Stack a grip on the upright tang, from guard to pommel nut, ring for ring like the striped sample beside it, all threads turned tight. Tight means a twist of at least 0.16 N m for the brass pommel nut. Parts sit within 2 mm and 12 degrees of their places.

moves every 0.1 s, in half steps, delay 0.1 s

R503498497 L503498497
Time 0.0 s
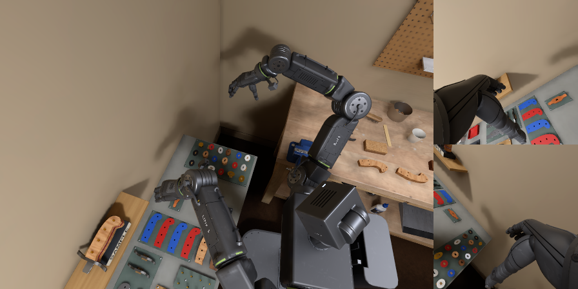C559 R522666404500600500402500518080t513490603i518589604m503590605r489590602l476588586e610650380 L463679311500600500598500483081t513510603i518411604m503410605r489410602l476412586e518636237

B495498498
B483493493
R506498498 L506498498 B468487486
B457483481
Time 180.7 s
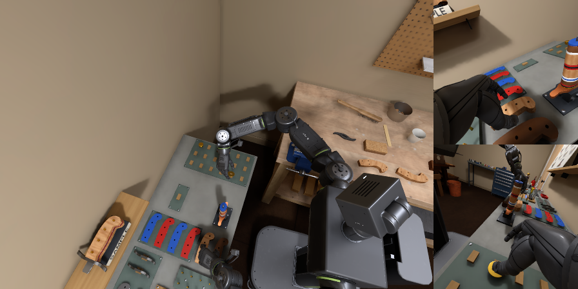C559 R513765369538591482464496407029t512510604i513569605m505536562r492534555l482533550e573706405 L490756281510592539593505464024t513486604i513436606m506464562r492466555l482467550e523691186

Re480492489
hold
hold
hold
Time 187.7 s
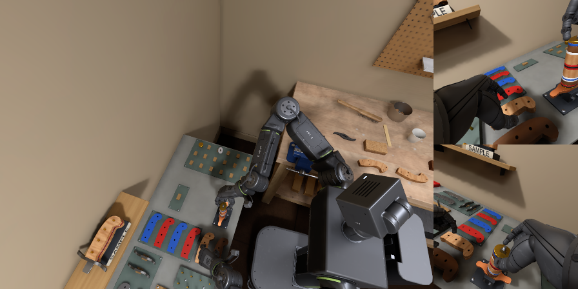C559 R503738319486592463405498531019t513517604i512560605m505537553r492536547l482535543e563675393 L490756280510592539593505464024t513486604i513436606m506464562r492466555l482467550e523691186

R503500503m500499506l501498504
R506502525m500500505r500500502l500499505e521500515
R510506555r500500503e543508531
R511516593499500496500e569518550
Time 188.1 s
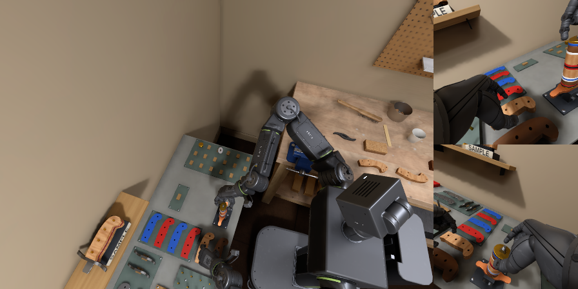C559 R503738319486592463405498531023t513515604i512564605m505536560r492534552l482533547e563675393 L489756280510592539593505464024t513486604i513436606m506464562r492466555l482467550e523691186

R511526622500502492500t500503500i500497500r500500503e588528563
R508536639499502490500t500505500i500495500e597546567
R508542646498502488500i500495500l500500501e597560561
R507546648498502488500t500504500i500494500e595570553
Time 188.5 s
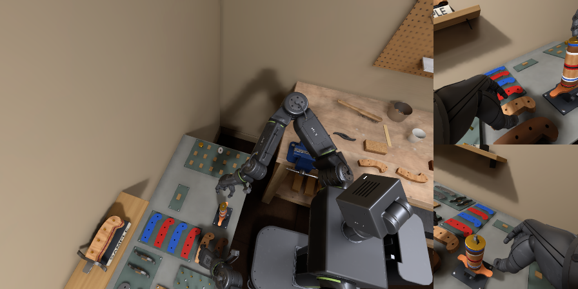C559 R504741335489592463405501531020t513517604i512562605m505536562r492534555l482532549e575678402 L490756280510592539593505464024t513486604i513436606m506464562r492466555l482467550e523691186

R507550648500502487500t500504500i500494500e585564541
R505550649500502487500i500494500e576558531
R504552647500500487500t500504500i501494500e563552523
R504552647500500487500t500504500i501494500e551544516
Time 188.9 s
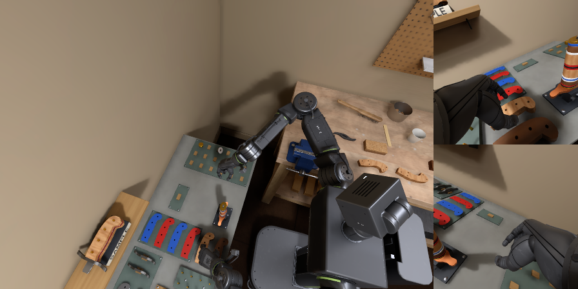C559 R504748358495592462406508532012t513521604i513555606m505536562r492534555l482532550e589688410 L490756281510592539593505464024t513486604i513436606m506464562r492466555l482467550e523691186

R504552647500500487500t500504500i501494500e536532510
R504554647500502487500t500504500e523522506
R504554645501502489500t500504500i500497500e507516502
R504554645501502489500t500504500
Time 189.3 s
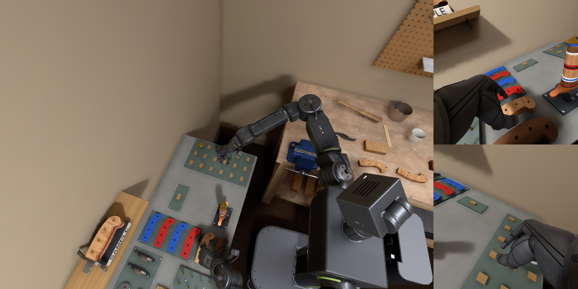C559 R505757380501592461407515532004t513526604i514549606m505536562r492534555l482532550e596694412 L490756281510592539593505464024t513486604i513436606m506464562r492466555l482467550e523691186

R503552641501500489500t500504500
R502546625502500491500t500505499i501494498l501500499
R501536602500500494500t500502500i500500499l501500500
R503524566i500501500
